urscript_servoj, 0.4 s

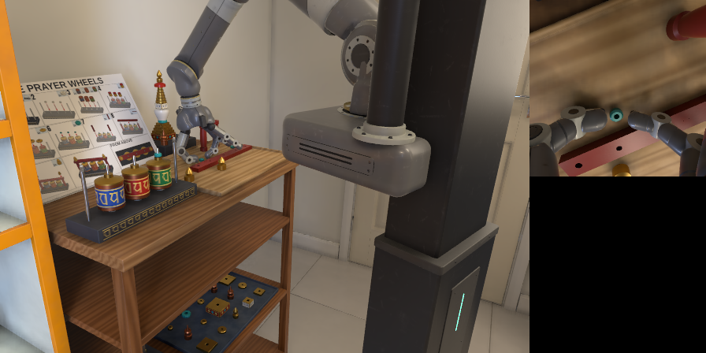R joints 3 53 12 88 -40 52 105, 667 18 13, -1 -15 -99, -8 -98 15, 23, tips 0 -25 158, 30 121 160, 0 22 160, -30 125 157. Torso joints 832. Base. Camera -381 669 396, 71 -62 -34, -65 -76 2
servoj([0.0437, 0.9286, 0.2029, 1.5276, -0.6948, 0.9055, 1.8375])
rq_move(216)
set_thumb([0.000, -0.025, 0.158])
set_index([0.030, 0.121, 0.160])
set_middle([0.000, 0.022, 0.160])
set_ring([-0.030, 0.125, 0.157])
set_torso([0.832])
set_base([0.000, 0.000, 0.0000])

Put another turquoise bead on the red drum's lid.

rq_move(235)
set_thumb([0.000, -0.019, 0.158])
set_index([0.030, 0.124, 0.157])
set_middle([0.000, 0.015, 0.160])
